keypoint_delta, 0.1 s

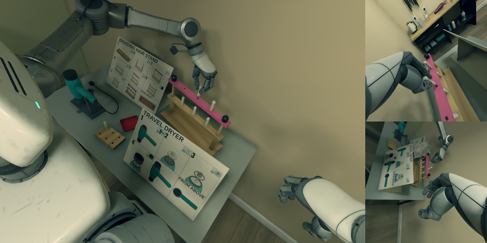R 289 400 95, 25 96 7, -31 1 95, 43, tips 14 21 134, 26 80 136, 7 80 135, -11 44 71. L 137 533 605, 2 100 0, -77 2 64, 3, tips 16 -38 134, 26 -59 136, 6 -57 135, -11 -46 60. Base. Camera 861, 9 78 62, 99 -11 0

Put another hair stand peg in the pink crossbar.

R500500500501500496498500504t500499500i500500500m500499500r500500500 L500504500503500497496500503t497491497i498509497m500501500r500500500
